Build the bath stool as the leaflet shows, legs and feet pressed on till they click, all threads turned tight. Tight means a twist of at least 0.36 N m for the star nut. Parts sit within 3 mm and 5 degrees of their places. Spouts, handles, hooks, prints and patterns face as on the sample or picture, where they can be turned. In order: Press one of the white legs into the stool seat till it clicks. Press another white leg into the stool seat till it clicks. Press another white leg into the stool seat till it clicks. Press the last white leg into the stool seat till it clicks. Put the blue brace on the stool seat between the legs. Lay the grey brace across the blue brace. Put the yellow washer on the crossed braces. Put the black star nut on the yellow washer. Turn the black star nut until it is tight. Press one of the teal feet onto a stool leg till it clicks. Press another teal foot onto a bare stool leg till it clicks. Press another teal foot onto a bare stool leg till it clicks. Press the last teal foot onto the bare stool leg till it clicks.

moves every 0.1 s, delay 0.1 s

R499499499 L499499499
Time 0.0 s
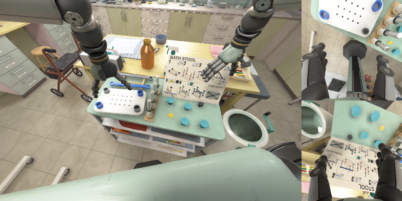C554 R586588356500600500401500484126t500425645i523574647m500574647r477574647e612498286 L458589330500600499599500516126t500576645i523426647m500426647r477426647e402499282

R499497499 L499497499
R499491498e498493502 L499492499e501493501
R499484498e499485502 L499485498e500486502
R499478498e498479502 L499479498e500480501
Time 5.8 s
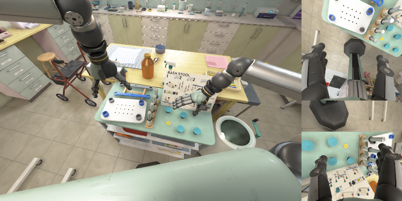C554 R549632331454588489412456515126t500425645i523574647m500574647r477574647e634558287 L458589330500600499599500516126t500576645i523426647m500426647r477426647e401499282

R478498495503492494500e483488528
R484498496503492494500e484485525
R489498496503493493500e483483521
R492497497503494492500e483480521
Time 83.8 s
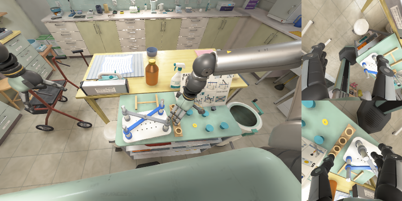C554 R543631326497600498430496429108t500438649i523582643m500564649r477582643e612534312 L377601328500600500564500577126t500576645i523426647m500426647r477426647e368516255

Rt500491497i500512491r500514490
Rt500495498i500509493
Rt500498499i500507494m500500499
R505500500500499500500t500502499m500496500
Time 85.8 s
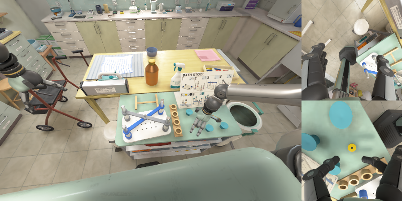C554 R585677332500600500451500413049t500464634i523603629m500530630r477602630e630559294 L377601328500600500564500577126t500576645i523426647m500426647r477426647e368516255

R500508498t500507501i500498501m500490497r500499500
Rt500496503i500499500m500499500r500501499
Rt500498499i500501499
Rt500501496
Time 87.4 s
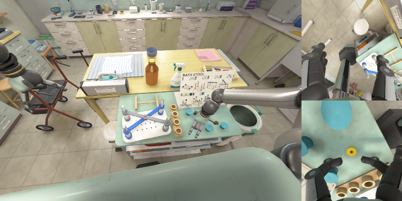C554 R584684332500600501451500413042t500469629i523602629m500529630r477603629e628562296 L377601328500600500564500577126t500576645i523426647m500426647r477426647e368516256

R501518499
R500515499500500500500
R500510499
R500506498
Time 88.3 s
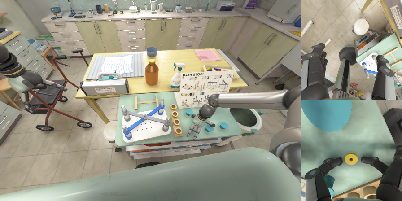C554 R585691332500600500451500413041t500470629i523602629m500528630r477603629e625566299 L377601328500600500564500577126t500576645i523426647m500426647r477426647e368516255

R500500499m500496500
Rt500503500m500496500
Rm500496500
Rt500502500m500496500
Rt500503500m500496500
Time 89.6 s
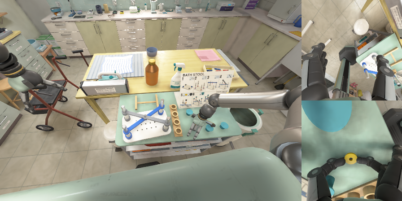C554 R585690332500600500451500413024t500476629i523596634m500518629r477597634e626565298 L377601328500600500564500577126t500576645i523426647m500426647r477426647e368516256

R500490499i500493504
R500490499i500493504m500495499
R500491499t500504499i500493504
hold
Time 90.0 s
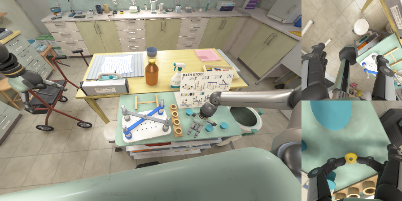C554 R584687332500600500451500413024t500477629i523588639m500519630r477592638e627564297 L377601328500600500564500577126t500576645i523426647m500426647r477426647e368516255

Ri500495503
hold
R500499499
R500495499
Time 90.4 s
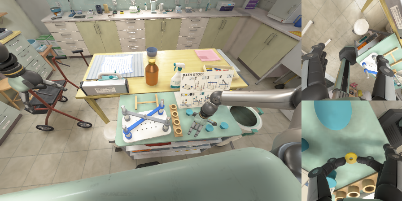C554 R584686332500600500451500413024t500477629i523583643m500519631r477592638e627563296 L377601328500600500564500577126t500576645i523426647m500426647r477426647e368516255

R500484499
R499473499e505486496
R496465499
R490463499500498500500
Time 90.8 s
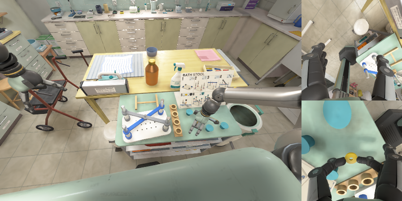C554 R584675332500600501451501413024t500477629i523582643m500519631r477591638e630558294 L377600328500600500564500577126t500576645i523426647m500426647r477426647e368516255

R482462500500497500500
R474460500499496500500
R468459500499495500500
R465460500500494499500
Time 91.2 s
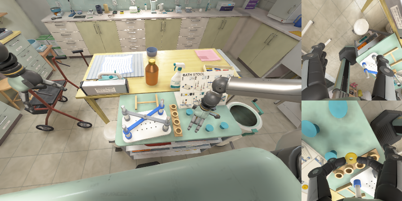C554 R573658332500600501456500410024t500477629i523582643m500519631r477591638e629553296 L377600328500600500564500577126t500576645i523426647m500426647r477426647e368516256

R465462499500494499500
R465462499499494500500e481481523
R465465499499495501500e478475523
R465468500500495500500e474472524
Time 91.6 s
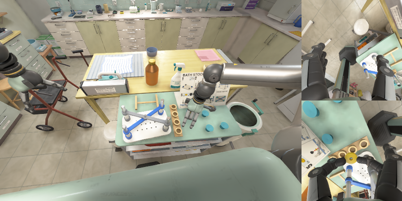C554 R560644332500600500464500407024t500477629i523582643m500519631r477591638e623549303 L377601328500600500564500577126t500576645i523426647m500426647r477426647e368517255

R465473499500494500500e471471523
R465478500499494500500e470476522
R464484500499494500500e469485522
R465491499500494501500m500494497e468492520
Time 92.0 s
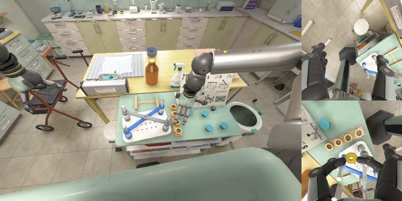C554 R545633332501600500472500404024t500477629i523582643m500519631r477591638e612536312 L377601328500600500564500577126t500576645i523426647m500426647r477426647e368516255

R465497499500494501500e469494519
R465502499500494501500
R465505500500494501500
R465507500500494501500
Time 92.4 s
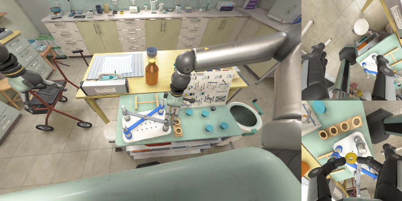C554 R529632332500600500481500402024t500477629i523582643m500519631r477591638e598534321 L377601328500600500564500577126t500576645i523426647m500426647r477426647e368516255

R465510499500495500500
R465512499500495500500
R466513499500494501500
R466514500500494501500
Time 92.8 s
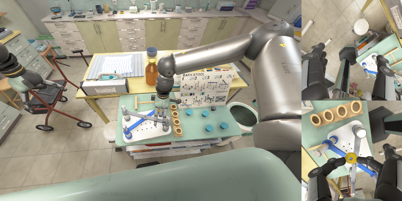C554 R513637332500600499489499401024t500477629i523582643m500519631r477591638e583536327 L377601328500600500564500577126t500576645i523426647m500426647r477426647e368516255

R467514500501494500500e462506508
R467514499501494500500
R470514499500495501500
R475513499500496501500
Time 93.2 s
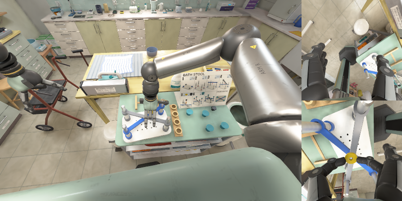C554 R498643332500600500498500400024t500477629i523582643m500519631r477591638e567539331 L377600328500600500564500577126t500576645i523426647m500426647r477426647e368516255

R485512500
R492509499500499501500
R497504499500499501500
R500501499
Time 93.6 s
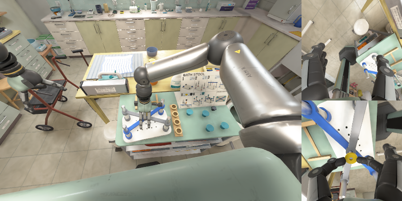C554 R492648332499600499501499400024t500477629i523582643m500519631r477591638e558544332 L377600328500600500564500577126t500576645i523426647m500426647r477426647e369516255

hold
hold
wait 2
R503499499
hold
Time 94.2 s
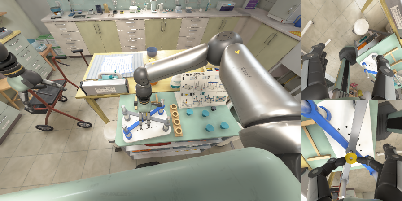C554 R492648333499600499501499400024t500477629i523582643m500519631r477591638e558544332 L377600328500600500564500577126t500576645i523426647m500426647r477426647e369516255

hold
hold
R501501499501500500500
R501502499
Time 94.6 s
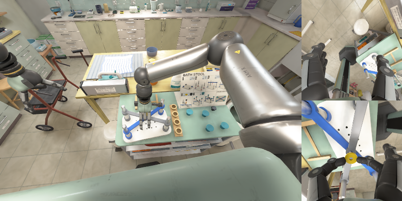C554 R492648333499600500501500400024t500477629i523582643m500519631r477591638e559544332 L377600328500600500564500577126t500576645i523426647m500426647r477426647e368516255

R501504499
R501504499
R501504499
R501504500
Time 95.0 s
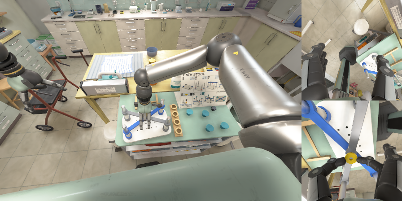C554 R492650333499600500501500400024t500477629i523582643m500519631r477591638e558545332 L377600328500600500564500577126t500576645i523426647m500426647r477426647e369516255

R501503500
R501503499
R502503499
R502503499
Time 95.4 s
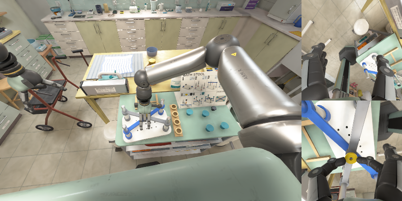C554 R492652333499600500501500400024t500477629i523582643m500519631r477591638e558546332 L377600328500600500564500577126t500576645i523426647m500426647r477426647e369516255

hold
hold
hold
R501503499
R501506499
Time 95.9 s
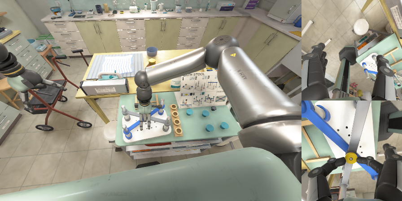C554 R492653333499600500501500400024t500477629i523582643m500519631r477591638e558547332 L377600328500600500564500577126t500576645i523426647m500426647r477426647e369516255

R501507499
R501505499
R501503499
hold
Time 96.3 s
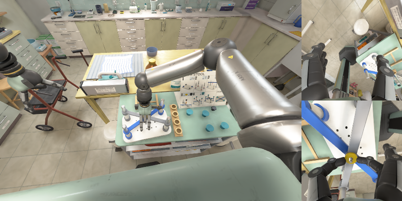C554 R492656333499600500501500400024t500477629i523582643m500519631r477591638e557549332 L377600328500600500564500577126t500576645i523426647m500426647r477426647e369516255

hold
R501499499500498500500t500503499m500495498
R501499499500497500500t500501499m500498499
Rt500499500m500501500
R501499499500499500500
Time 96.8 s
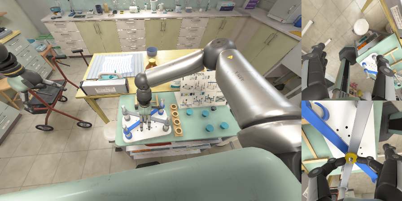C554 R492656333500600500504500400024t500477629i523582643m500519631r477591638e557549332 L377600328500600500564500577126t500576645i523426647m500426647r477426647e369516255

Rt500498500m500502500
R502498499t500496500i500508495m500505500r500505497
R502492499t500494500i500513492m500508500r500506495
R501484499t500493500i500513491m500508500r500505496
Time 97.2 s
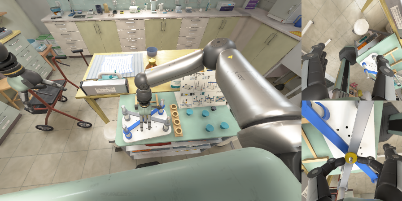C554 R492655333500600500505500400027t500475629i523583642m500521631r477592638e557548332 L377600328500600500564500577126t500576645i523426647m500426647r477426647e369516255

R501483499t500495500i500511492m500506500r500504497
R501486499i500508494r500504496
R501492499t500499500i500507495
Rr500504497
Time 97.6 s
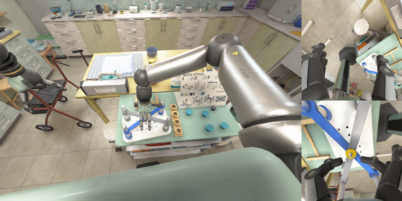C554 R492649333500600500504500400041t500469629i523599632m500529631r477595635e558544332 L377600328500600500564500577126t500576645i523426647m500426647r477426647e369516255

hold
hold
Rr500504496
Rt500495506m500505505r500504496
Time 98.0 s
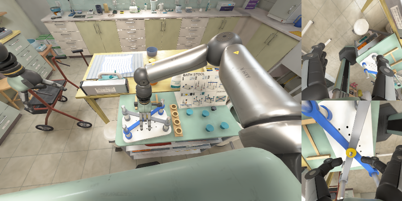C554 R492649333500600500504500400042t500469629i523602629m500529631r477598633e558544332 L377600328500600500564500577126t500576645i523426647m500426647r477426647e369516255

Rt500484514m500519514
Rt500465517m500535516r500505495
Rt500465512m500538510
Rt500470503
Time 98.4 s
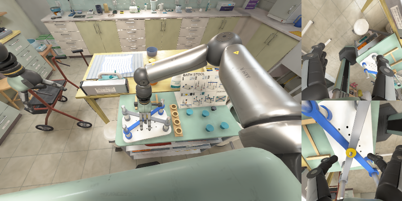C554 R492649333500600500504500400103t500441647i523602629m500562647r477598634e558544332 L377600328500600500564500577126t500576645i523426647m500426647r477426647e369516255

Rm500512499
Rt500492498
hold
R501497499t500501500m500498500
R501490499t500505500m500495500
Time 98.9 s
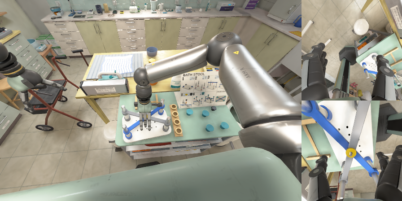C554 R492649333500600500504500400126t500425645i523602629m500573647r477598633e558544332 L377600328500600500564500577126t500576645i523426647m500426647r477426647e369516255

R503481500t500508500m500492500e503486499
R507476501501498500500t500510500m500490500
R513475502501496500500t500510500m500489500
R524477504501493500500t500508500m500489500
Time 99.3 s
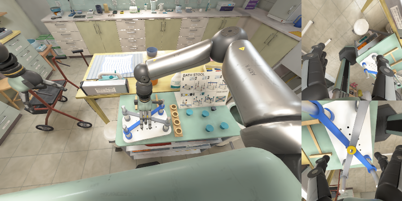C554 R493643333500600501506501400115t500433646i523602629m500565647r477598633e560540331 L377601328500600500564500577126t500576645i523426647m500426647r477426647e369516255

R535477507502490500500t500507499m500489499
R544480509502488500500t500506499m500489500
R549485510503487499500t500506499m500489500
R549490511503486499500t500507499m500489500e541489486
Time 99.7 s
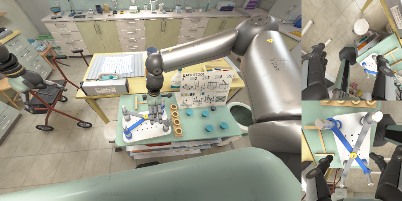C554 R509632337499600504522504403090t500442645i523602629m500550647r477598633e580532327 L377601328500600500564500577126t500576645i523426647m500426647r477426647e368517255

R549494511503485499500t500508500m500488500e540492484
R550499511503485498500t500509500m500488500e542497483
R551503511503486498500t500509500m500495500e540502482
R550507511503486498500t500509500m500495500e539506481
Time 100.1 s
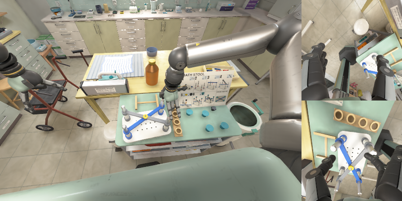C554 R528630342500600508541507409071t500449645i523602629m500538647r477598633e593529322 L377601328500600500564500577126t500576645i523426647m500426647r477426647e368516255

R550510511503486498500t500509500m500496500e536508480
R550513511503485498500t500509500e534509479
R550514511503485498500t500510500e534512477
R548515511503486498500t500502500m500494499r500504496e532521477
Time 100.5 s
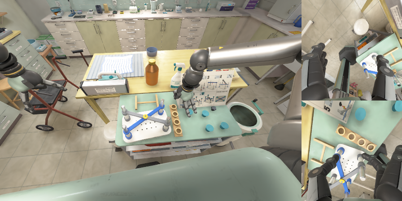C554 R552636348500599512562509422055t500460645i523602629m500533647r477598633e614534310 L377601328500600500564500577126t500576645i523426647m500426647r477426647e368516255

R550518511503486497500t500501500m500499500r500505496e532525475
R550518511503486497500t500502500e527523475
R550519511503485497500t500504500m500502500r500503498e524520475
R549519511503485497500r500503497e520520477
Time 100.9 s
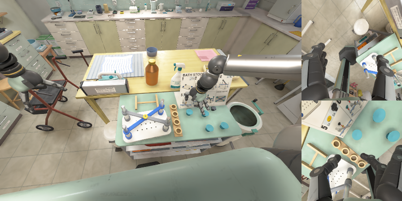C554 R573643353501599516577510437050t500463645i523602629m500531647r477600631e627544298 L377600328500600500564500577126t500576645i523426647m500426647r477426647e368516255

R550520511504485497500m500501500e517518478
R550521511504486496500t500501500
R549520511504486496500
R549519511503485497500
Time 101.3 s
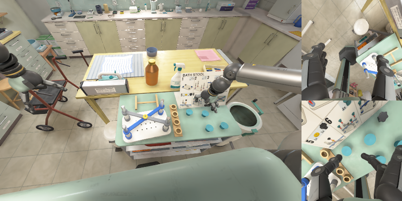C554 R595653359502598521589508456048t500466645i523602629m500532646r477602629e633550289 L377601328500600500564500577126t500576645i523426647m500426647r477426647e368517255

R549520510503485496500
R550519511503486496500
R548518511503486496500
R542517509503488496500
